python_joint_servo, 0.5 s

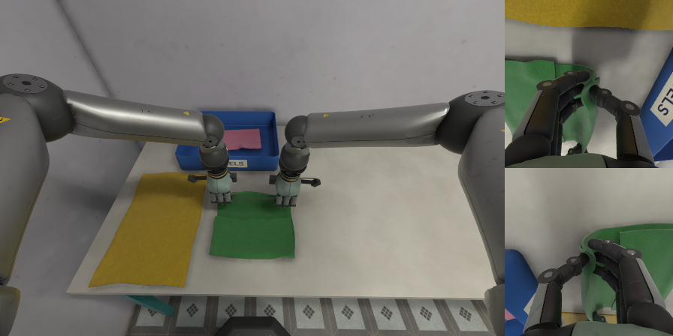R joints 95 24 -113 98 -67 -4 -15, 537 -109 57, 10 0 -99, -99 3 -10, 4, tips 0 -8 143, 23 8 144, 0 14 146, -23 8 145. L joints 99 20 -119 96 -61 0 -17, 549 100 58, 10 -1 -99, 99 -3 10, 4, tips 0 9 143, 23 -8 145, 0 -13 146, -23 -7 145. Torso joints 741. Base. Head 0 48. Camera 135 0 666, 67 0 -75, 0 -100 0
right.servo_j([1.651, 0.425, -1.968, 1.709, -1.166, -0.076, -0.267])
right.gripper.move(0.004)
right.move_thumb(0.000, -0.008, 0.143)
right.move_index(0.023, 0.008, 0.144)
right.move_middle(0.000, 0.014, 0.146)
right.move_ring(-0.023, 0.008, 0.145)
left.servo_j([1.727, 0.355, -2.085, 1.671, -1.067, 0.002, -0.298])
left.gripper.move(0.004)
left.move_thumb(0.000, 0.009, 0.143)
left.move_index(0.023, -0.008, 0.145)
left.move_middle(0.000, -0.013, 0.146)
left.move_ring(-0.023, -0.007, 0.145)
torso.move(0.741)
base.move(0.000, 0.000, 0.000)
head.move(-0.002, 0.837)

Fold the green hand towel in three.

right.servo_j([1.702, 0.470, -1.987, 2.014, -1.188, -0.310, -0.032])
right.gripper.move(0.000)
right.move_thumb(0.000, -0.002, 0.140)
right.move_index(0.023, 0.007, 0.144)
right.move_middle(0.000, 0.006, 0.144)
right.move_ring(-0.023, 0.006, 0.144)
left.servo_j([1.785, 0.414, -2.091, 1.982, -1.080, -0.254, -0.078])
left.gripper.move(0.000)
left.move_thumb(0.000, 0.001, 0.139)
left.move_index(0.023, -0.007, 0.145)
left.move_middle(0.000, -0.006, 0.144)
left.move_ring(-0.023, -0.006, 0.144)
